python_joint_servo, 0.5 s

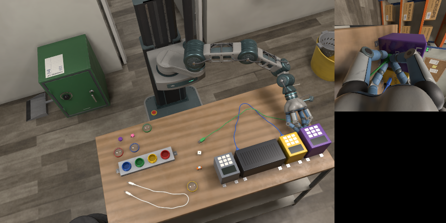R joints -49 -19 78 55 59 5 85, 636 540 831, 91 -1 -41, 28 -71 64, 17, tips 0 -23 156, 11 0 152, 0 13 152, -22 0 156. Torso joints 554. Base. Camera 1169 -151 2186, -53 4 -84, 25 96 -12
arm.servo_j([-0.861, -0.339, 1.365, 0.957, 1.026, 0.084, 1.489])
arm.gripper.move(0.017)
arm.move_thumb(0.000, -0.023, 0.156)
arm.move_index(0.011, 0.000, 0.152)
arm.move_middle(0.000, 0.013, 0.152)
arm.move_ring(-0.022, 0.000, 0.156)
torso.move(0.554)
base.move(0.000, 0.000, 0.000)

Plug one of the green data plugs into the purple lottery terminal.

arm.servo_j([-0.889, -0.370, 1.442, 0.979, 1.122, -0.020, 1.577])
arm.gripper.move(0.027)
arm.move_thumb(0.000, -0.025, 0.157)
arm.move_index(0.023, 0.000, 0.156)
arm.move_middle(0.000, 0.022, 0.156)
arm.move_ring(-0.024, 0.000, 0.156)
base.move(0.000, 0.000, 0.003)
